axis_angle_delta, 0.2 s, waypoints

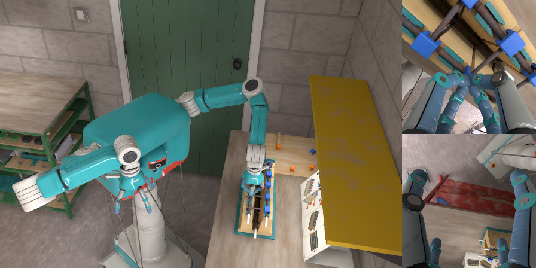R 321 -267 369, 0 1 -100, 0 100 1, 126, tips 0 -73 123, 72 0 123, 0 72 123, -72 0 123. L 481 195 155, 2 0 -100, 84 55 2, 1, tips 0 8 120, 6 0 119, 0 -7 119, -6 0 119. Base. Camera 1027 -716 1287, -53 58 -62, 73 69 1

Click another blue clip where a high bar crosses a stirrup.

right position: 0.2 0.1 0.0; rotation: -0.39 0.92 0.03 0.1; ring: 0.0 0.0 0.0
left position: 0.0 0.0 0.4; rotation: 0.23 0.97 -0.01 0.8; gripper: 0.0; thumb: 0.0 -0.1 -0.1; index: -0.1 0.0 -0.1; middle: 0.0 0.3 -0.1; ring: 0.2 0.0 -0.1
base: 0.0 0.0 0.0
